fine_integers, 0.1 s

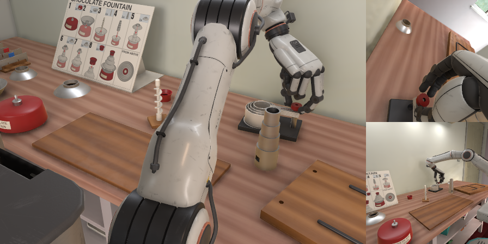R 720 0 96, 0 0 -100, -30 -95 0, 32, tips 22 40 177, 34 92 178, 9 93 178, -14 59 85, -31 57 77. Base. Camera -211 -209 553, 73 46 -50, 53 -85 0
72021,-38,9604,30993,-4833,-16,3159,2200,3963,17683,3362,9212,17754,863,9294,17778,-1427,5884,8450,-3131,5707,7701,0,0,0

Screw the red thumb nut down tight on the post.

72003,-35,9614,31234,-2795,-28,3192,2100,3967,17686,3354,9191,17753,860,9314,17776,-1427,5884,8950,-3031,5707,8100,-2,7,0
